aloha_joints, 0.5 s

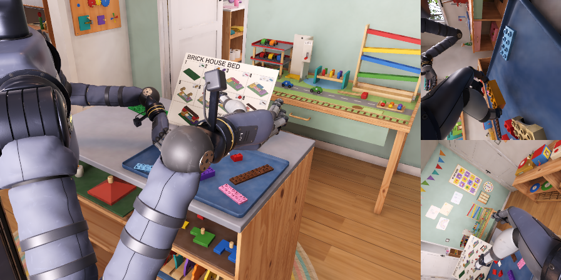R joints 0 38 30 141 73 -60 95, 443 -242 1174, 40 92 3, 90 -39 -19, 96, tips 15 -12 123, 21 106 124, 4 106 125, -13 107 122, -28 104 102. L joints 7 53 -23 108 105 -62 -134, 438 184 832, 59 -48 -65, 64 77 1, 37, tips 15 -12 124, 15 -84 125, 7 -44 64, -10 -41 57, -21 -40 52. Torso joints 682. Base. Camera 123 -782 1421, 36 80 -47, 92 -40 2
[0.128, 0.922, -0.395, 1.885, 1.827, -1.079, -2.331, 0.39, 0.015, -0.012, 0.124, 0.015, -0.084, 0.125, 0.007, -0.044, 0.064, -0.010, -0.041, 0.057, -0.021, -0.040, 0.052, 0.006, 0.657, 0.530, 2.464, 1.270, -1.048, 1.655, 1.00, 0.015, -0.012, 0.123, 0.021, 0.106, 0.124, 0.004, 0.106, 0.125, -0.013, 0.107, 0.122, -0.028, 0.104, 0.102, 0.682, 0.000, 0.000, 0.000]

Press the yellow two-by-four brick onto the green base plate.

[-0.087, 1.036, -0.240, 1.969, 1.852, -0.866, -2.254, 0.23, 0.017, -0.039, 0.119, 0.018, -0.057, 0.121, 0.007, -0.045, 0.062, -0.011, -0.042, 0.056, -0.021, -0.041, 0.052, 0.006, 0.658, 0.532, 2.465, 1.271, -1.049, 1.657, 1.00, 0.015, -0.012, 0.123, 0.021, 0.106, 0.124, 0.004, 0.106, 0.125, -0.013, 0.107, 0.122, -0.028, 0.104, 0.102, 0.681, 0.000, 0.000, 0.000]
